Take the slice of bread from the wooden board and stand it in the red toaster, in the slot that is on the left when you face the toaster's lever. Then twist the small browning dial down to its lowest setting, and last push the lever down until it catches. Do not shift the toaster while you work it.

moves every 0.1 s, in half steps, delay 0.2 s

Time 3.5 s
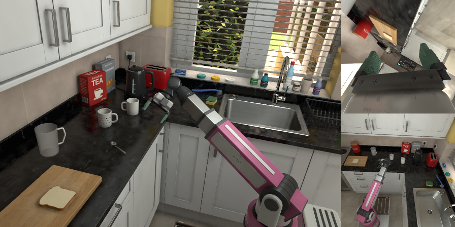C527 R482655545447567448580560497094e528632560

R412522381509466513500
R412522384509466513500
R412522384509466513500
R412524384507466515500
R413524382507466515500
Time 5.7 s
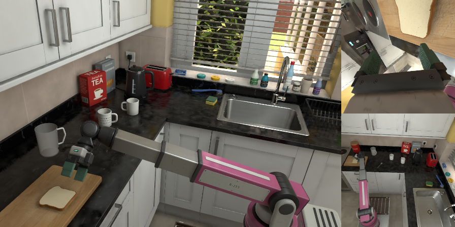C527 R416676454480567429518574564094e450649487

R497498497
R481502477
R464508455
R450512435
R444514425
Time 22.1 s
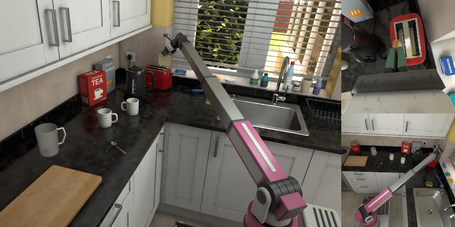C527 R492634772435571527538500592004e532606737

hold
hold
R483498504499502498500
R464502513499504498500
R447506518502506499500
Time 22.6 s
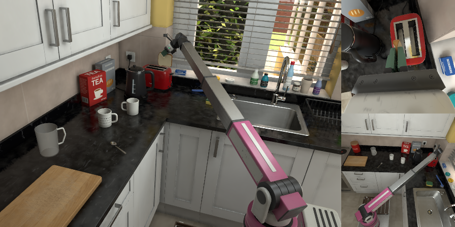C527 R492634772435571527538500592004e532606737

R440508522502508499500
R436510523500510500500
R439514523500508500500
R458522515500506500500
R477530507
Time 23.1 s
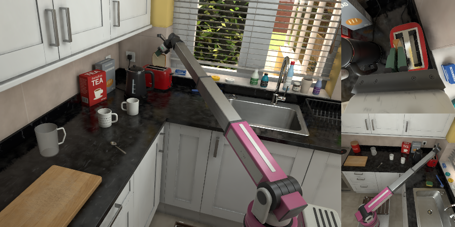C527 R479637778437572530544500590004e519608741

R492534499
R497536497
R499538496
R499540498
R499536498
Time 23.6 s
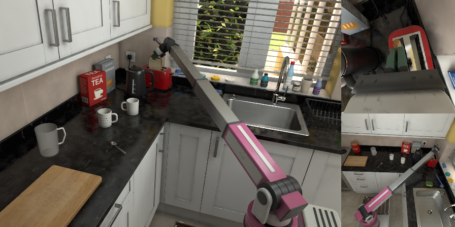C527 R473646780438572532546500589004e513616743

R499528498
R500514497
hold
hold
R499496498
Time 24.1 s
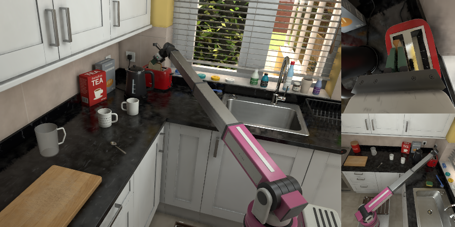C527 R473655780438572532546500589004e513625742

hold
hold
hold
R499496498502500499522
hold
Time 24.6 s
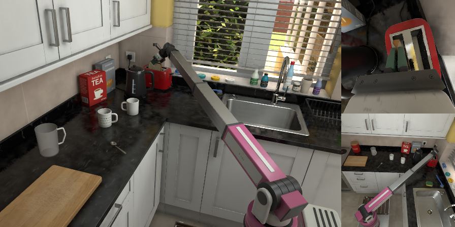C527 R473655780438572532546500589004e513625742

R499496498500500500500
hold
R500496497500500500503
R511484491
R525468484
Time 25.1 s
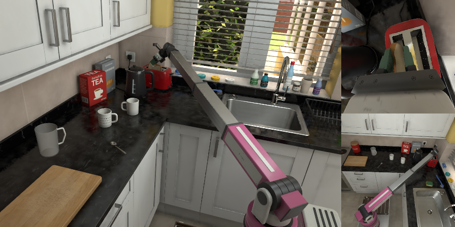C527 R473655780438572532546500589026e513625743

R552462477497500500500
R575470473493500501500
R593484473491498502500
R600496475488496502503
R603502476487496503500
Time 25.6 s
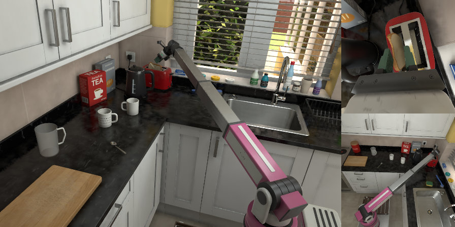C527 R483649776438572530546502589029e523619739

R606502476487498503500
R601510477486498502500
R596522484483496501500
R574550500477494504500
R547576515473494505500
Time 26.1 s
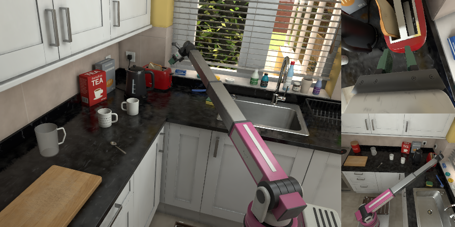C527 R511650770435574520544514589032e550620737

R526592528470494505500
R516594531470494505500
R510594531470494505500
R508590528470494505500
R494582521471494506500
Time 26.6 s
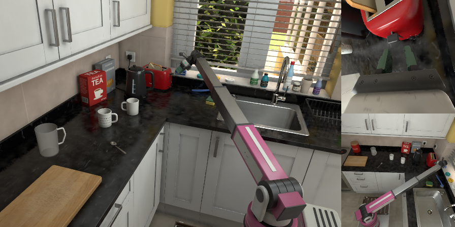C527 R524670774431573498538538585032e563639751

R480570514473494505500
R475552508475494505500
R477540507481496503500
R486520502488498502500
R493506498
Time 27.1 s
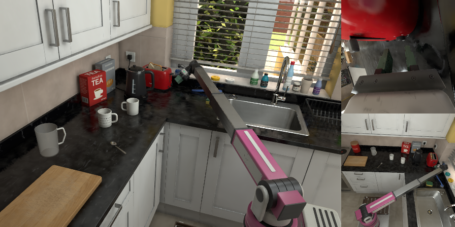C527 R522691780428565476530560574032e563661767

hold
hold
R492504496
R485512495
R481514493
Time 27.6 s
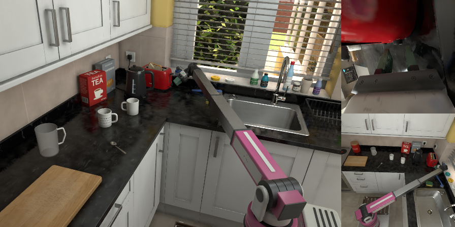C527 R520694780428563472529564571032e561665769

R482514491
R481516493
R481514493
hold
R495502497497498500495
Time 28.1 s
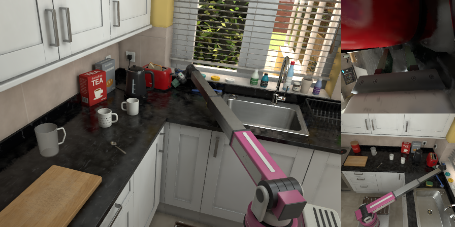C527 R516698778428564473530564571032e557669767

R496500498
R496500498497498500495
hold
R497498500498498501495
hold
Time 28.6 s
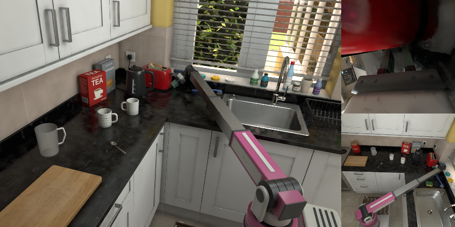C527 R515700778428564473530563571024e556670767

R497498500506498498500
R498498501519498492500
R498498501531500487500
R498498501535500486500
R498498501535500486500
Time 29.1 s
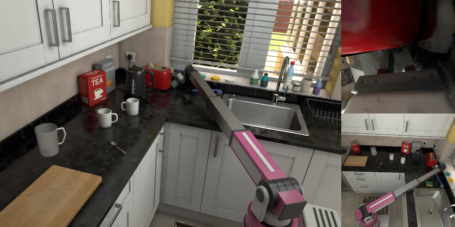C527 R515700778430568476531558575024e555668765

R498498501535500486500
R498498501535500486500
R498498501535500486500
R498496501535500486500
R498496501535500486500
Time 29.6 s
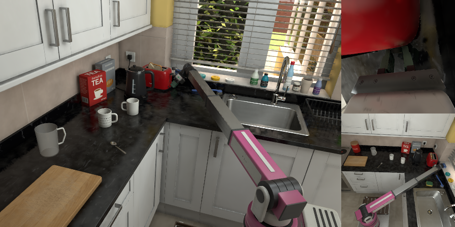C527 R515700779440580501537527589024e551663755

R497496500535500486500
R497496500535500486500
R497496500534498487500
R497496500535498489500
R497496500535500486500
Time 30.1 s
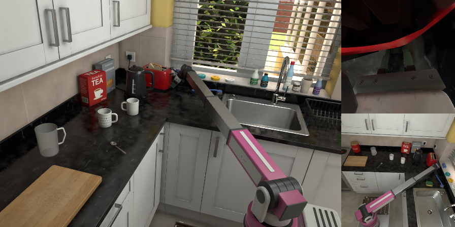C527 R516700780452583528539492592024e546662743

R497496500535500486500
R496496498535498486500
R496496498535498486500
R496496498534500487500
R496496498534500487500
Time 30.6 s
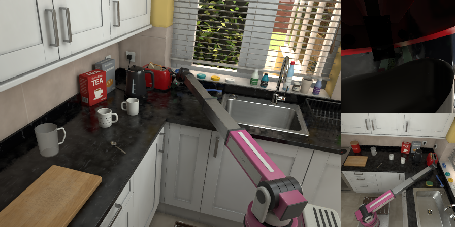C527 R516700781462576553535458584024e542665731

R496496498535498486500
R496496498535498486500
R496496498535498486500
R496496498534498487500
R495496497531498487500
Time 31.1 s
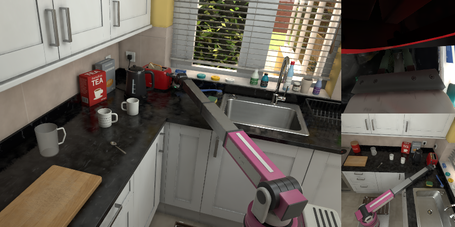C527 R516699781472559575527430566024e539672721

R495498497525500489500
R495498497518500493500
hold
hold
R495500497500498500510
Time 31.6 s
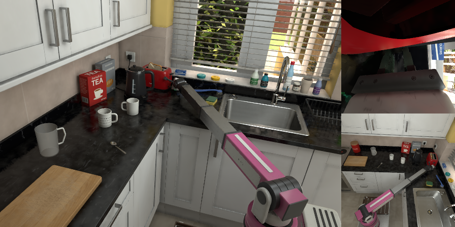C527 R517699781477541588519413545024e537680715

R495500497500498500506
hold
hold
R496498498498500501500
R500490487494500502500
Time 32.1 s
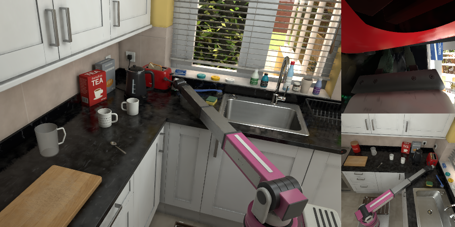C527 R516699781477540589518412545030e537680715

R503478476488500505495
R511460467480502507500
R516444466474506506490
R515426471470508505500
R513418481467510502493
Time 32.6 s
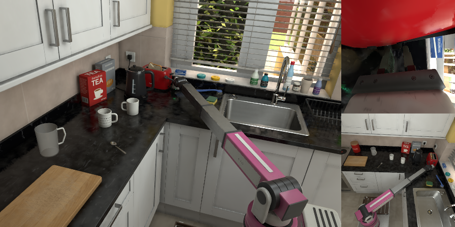C527 R517695777476547585521417552025e538674712

R513410484467512502500
R510412487467512502495
R490426495473508502500
R471448506482506500500
R467482510492504499500
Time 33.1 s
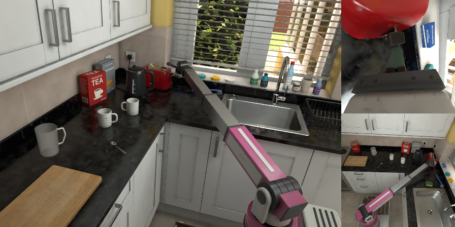C527 R521674771481569570529436571000e539645715

R472516508
R484538503
R494546500
R496550498
R496550498
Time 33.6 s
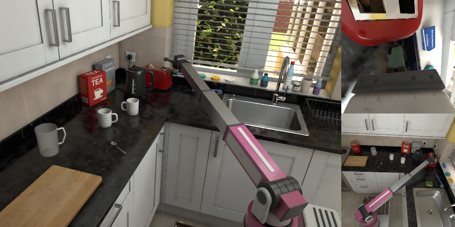C527 R515672773483575564531442576000e532640720

R496544498
R496536498
R496526498
R496516498
R499506498
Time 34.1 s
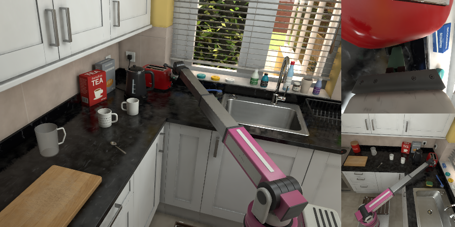C527 R515684773483575564531442575000e533651719

hold
hold
R510476494
R524448488500498503535
R540428479502494509500
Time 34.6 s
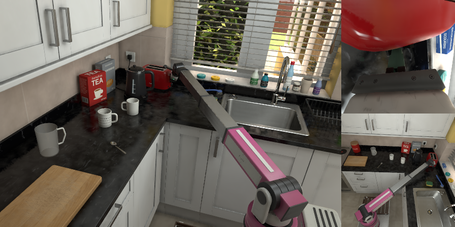C527 R515686773483575564531442575000e532653719

R552420474506490513540
R559420474507486518540
R556422473508486519540
R549434477507488515527
R537450482505490512500
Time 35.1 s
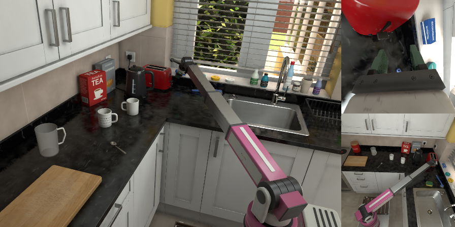C527 R526669769472571565531443576067e548639714

R521470490504494507500
R507488496
hold
hold
hold
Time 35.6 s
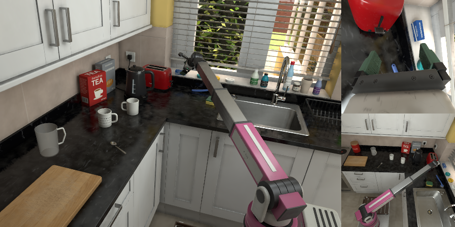C527 R534658765461565565531442576094e560632710

hold
hold
R497498497
hold
hold
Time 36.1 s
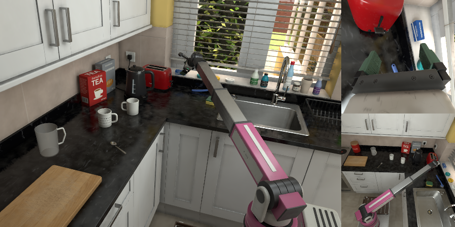C527 R534658765461565565531442576094e560632710

hold
hold
hold
hold
hold
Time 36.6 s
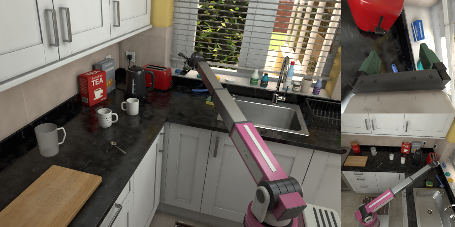C527 R534658765461565565531442576094e560632710

done
